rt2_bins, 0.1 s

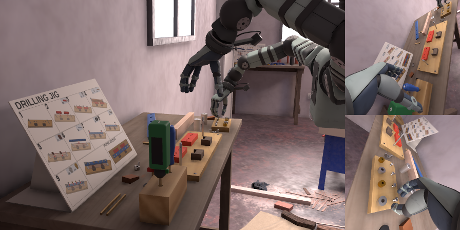R 484 -445 49, 0 1 -100, 66 75 0, 27, tips 13 20 104, 20 59 106, 6 59 105, -8 34 56. L 413 322 285, -1 0 -100, -86 51 1, 81, tips 13 10 103, 18 -89 104, 3 -89 105, -11 -90 102. Base. Camera 251 1181 432, 26 -94 -23, -96 -27 0

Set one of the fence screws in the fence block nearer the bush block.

0 128 129 128 128 128 128 171 128 128 128 128 128 128 128 128 128 128 128 128 128 128 128 128 128 128 0 128 128 128 128 128 128 128 128 128 128 128 128 128 128 128
